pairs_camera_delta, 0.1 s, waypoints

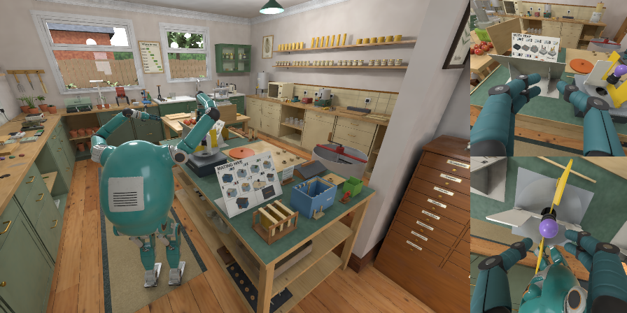R -250 -228 1520, 0 91 43, 82 25 -52, 50, tips 0 -34 145, 12 33 146, -12 33 146. L -622 -307 1601, 70 6 71, 67 31 -68, 25, tips 0 21 146, 12 -20 147, -12 -20 147. Base. Camera 792, -1 -90 -43

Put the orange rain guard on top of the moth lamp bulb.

R: position x=+0 y=-11 z=-5 rotation rx=-0.3 ry=+0.0 rz=+0.1 grip=+1 thumb thumb_x=+0 thumb_y=+0 thumb_z=+0 index index_x=+0 index_y=+0 index_z=+0 middle middle_x=+0 middle_y=+0 middle_z=+0 | L: position x=+0 y=+1 z=+0 rotation rx=+0.0 ry=+0.0 rz=+0.3 grip=-1 thumb thumb_x=+0 thumb_y=+0 thumb_z=+0 index index_x=+0 index_y=+0 index_z=+0 middle middle_x=+0 middle_y=-1 middle_z=+0
